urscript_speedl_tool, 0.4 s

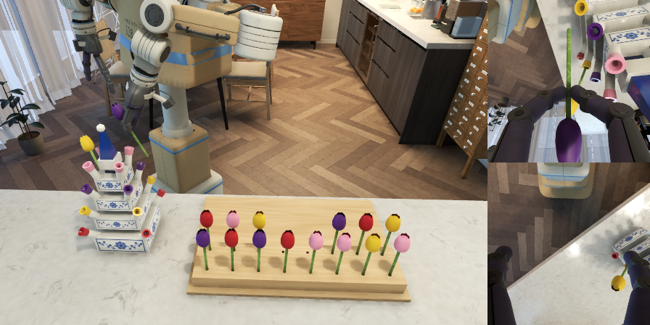R -441 374 962, 0 100 0, 73 0 -69, 126, tips 0 -74 146, 0 74 147. L -298 415 756, -41 90 11, -18 3 -98, 1, tips 0 9 146, 0 -9 147. Base. Camera 714, 0 57 82, 100 0 0

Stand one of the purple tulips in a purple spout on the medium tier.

speedl(in_tool([0.001, -0.001, 0.000, 0.00, 0.00, 0.00]), a=5) # right
rq_move(0) # right
set_thumb([0.000, 0.000, 0.000]) # right
set_index([0.000, 0.000, 0.000]) # right
speedl(in_tool([-0.208, 0.020, 0.048, -0.17, 0.00, 0.59]), a=5) # left
rq_move(255) # left
set_thumb([0.000, 0.000, 0.000]) # left
set_index([0.000, 0.000, 0.000]) # left
set_base([0.000, 0.000, 0.000])
